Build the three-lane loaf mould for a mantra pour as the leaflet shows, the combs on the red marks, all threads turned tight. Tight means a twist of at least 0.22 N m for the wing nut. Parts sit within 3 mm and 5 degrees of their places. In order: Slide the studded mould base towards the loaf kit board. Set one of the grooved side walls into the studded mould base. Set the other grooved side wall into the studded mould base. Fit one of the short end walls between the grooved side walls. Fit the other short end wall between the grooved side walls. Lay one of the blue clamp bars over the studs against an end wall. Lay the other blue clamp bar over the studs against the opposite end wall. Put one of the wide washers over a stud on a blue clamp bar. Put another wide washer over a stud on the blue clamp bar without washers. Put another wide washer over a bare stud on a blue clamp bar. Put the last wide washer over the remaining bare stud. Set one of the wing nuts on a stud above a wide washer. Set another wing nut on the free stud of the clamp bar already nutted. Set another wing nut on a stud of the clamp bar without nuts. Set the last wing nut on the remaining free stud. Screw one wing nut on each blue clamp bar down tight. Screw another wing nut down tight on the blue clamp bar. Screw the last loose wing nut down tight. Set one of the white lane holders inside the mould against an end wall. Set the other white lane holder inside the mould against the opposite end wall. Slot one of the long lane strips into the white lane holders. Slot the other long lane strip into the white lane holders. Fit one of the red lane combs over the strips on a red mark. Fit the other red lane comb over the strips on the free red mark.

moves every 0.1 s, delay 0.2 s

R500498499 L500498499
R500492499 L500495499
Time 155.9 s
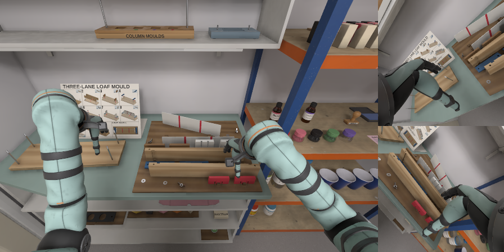C538 R530606338500600500484500599081t513490603i518589604m503590605e587606288 L426593349500600500517500401081t513510603i518411604m503410605e431606280 E491537

R499482499 L500490498e499495505
R499471498e510471521 L500487498e497493506
R500464498e518455525 L499487499e497493506
R500466499 L499491499e498495504
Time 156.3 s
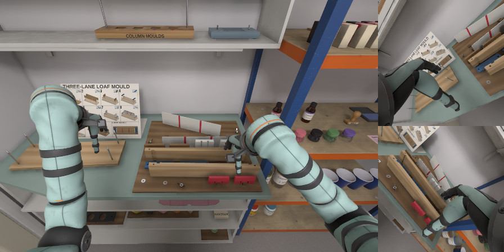C538 R530599338500600500484500599081t513490603i518589604m503590605e590599294 L427590348500600500517500401081t513510603i518411604m503410605e431604282 E491537

R500474499 Le498498501
R500484498e507479507
R499492498
R499497499 L500498498
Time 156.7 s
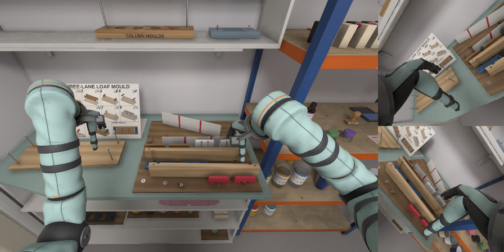C538 R530588338500600500484500599081t513490603i518589604m503590605e595584300 L426588348500600500517500401081t513510603i518411604m503410605e430603283 E491537

hold
hold
hold
L499498498
R499497497 L499497497
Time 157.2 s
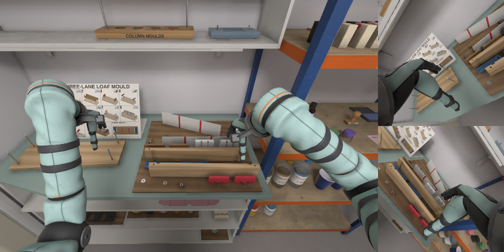C538 R530588338500600500484500599081t513490603i518589604m503590605e595583300 L426588348500600500517500401081t513510603i518411604m503410605e430603283 E491537

hold
hold
hold
L499498499e486499499
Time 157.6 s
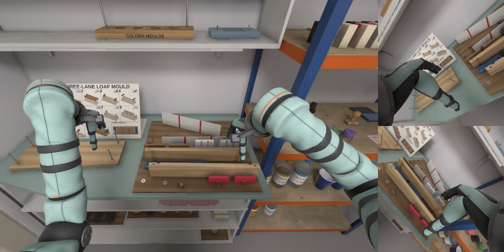C538 R530587338500600500484500599081t513490603i518589604m503590605e595583300 L426587348500600500517500401081t513510603i518411604m503410605e431602283 E491537

Le464496497
L499498499e448491495
Le441484493
Le441476492
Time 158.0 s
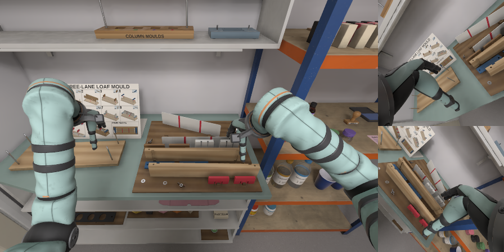C538 R530587338500600500484500599081t513490603i518589604m503590605e595583300 L426587348499600500517500401081t513510603i518411604m503410605e424602282 E491537

Le444469491
L500498498e449463491
Le455457491
L500498498e463454491
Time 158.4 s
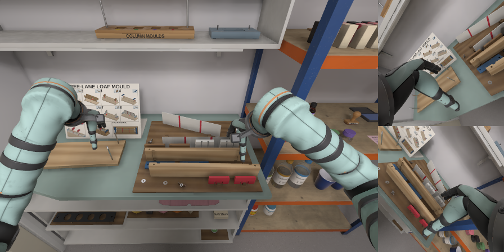C538 R530587338500600500484500599081t513490603i518589604m503590605e596583300 L427587348499600500517500401081t513510603i518411604m503410605e394587278 E491537

Le470452491
Le476451492
L500498499e482451493
Le488452494
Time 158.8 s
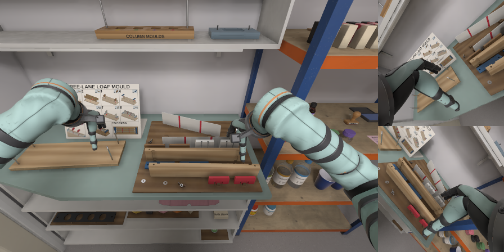C538 R530587338500600500484500599081t513490603i518589604m503590605e596583300 L427587348499600500517500401081t513510603i518411604m503410605e380567275 E491537

Le494459495
L499498499
hold
L500500498
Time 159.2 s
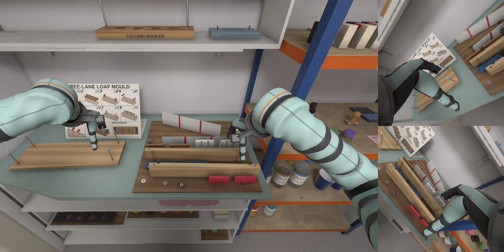C538 R530588338500600500484500599081t513490603i518589604m503590605e595584300 L426588348500600500517500401081t513510603i518411604m503410605e377551273 E491537

hold
hold
Re508487502
Re518469502 Le500497501
R500498498e521459500
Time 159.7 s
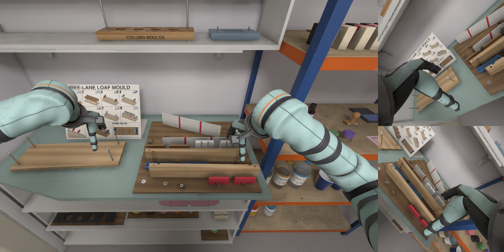C538 R530588338500600500484500599081t513490603i518589604m503590605e595584300 L426588348500600500517500401081t513510603i518411604m503410605e377552273 E491537

Re518455498
Re516455496
Re510457496
Re506460496
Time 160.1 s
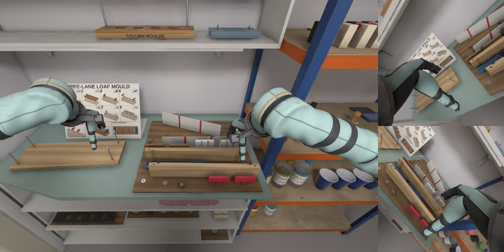C538 R530587338500600500484500599081t513490603i518589604m503590605e605561300 L426587348500600500517500401081t513510603i518411604m503410605e377550272 E491537

Re505471496
hold
hold
hold
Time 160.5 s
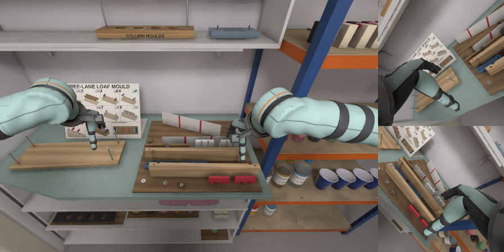C538 R530587338500600500484500599081t513490603i518589604m503590605e607549298 L426587348500600500517500401081t513510603i518411604m503410605e377550272 E491537

R500501499 L500500499
R500506499e500504501 L500505499e500507501
R500512499e500508501 L500512499e499514502
R500517500e500515502 L500519499e499520503
